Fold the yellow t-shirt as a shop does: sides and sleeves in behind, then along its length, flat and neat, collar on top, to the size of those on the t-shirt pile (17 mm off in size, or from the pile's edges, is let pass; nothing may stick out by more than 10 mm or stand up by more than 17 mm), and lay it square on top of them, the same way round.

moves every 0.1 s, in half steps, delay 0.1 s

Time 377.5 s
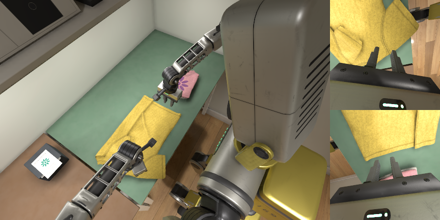C560 R505689368495600503417494555029e565604400 L472689290499600506540506409032e448603226

R532518482 L525518474504528502500e502530472
R532518482501500503500 L525518474502528501500e502528472
R530518483501500503500 L524518476502526501500
R530518483 L523518478502526501500e503522479
R527516484501500503500 L520516481502524501500e504526477
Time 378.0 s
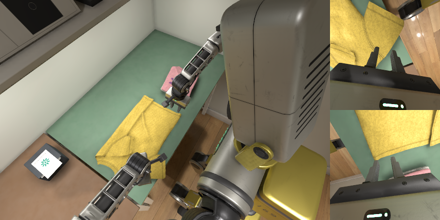C560 R513694363493600505417491555032e568606401 L479694283499600509515509402032e448610220

R525514485501500503500 L517514482502520501500e506524483
R521512488 L516512483502518501500
R518512490e507516503 L515510487502516501500
R511508494502500501500e507514503 L508508493
Re504506502
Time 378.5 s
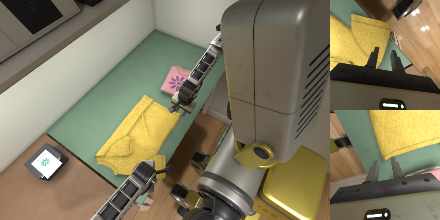C560 R519698360491599506417490555032e570609401 L483697279500599511498511401032e449614216

R500498500500500500500 L501500498
hold
hold
R500508500 L502508501
R498516499 L502514501
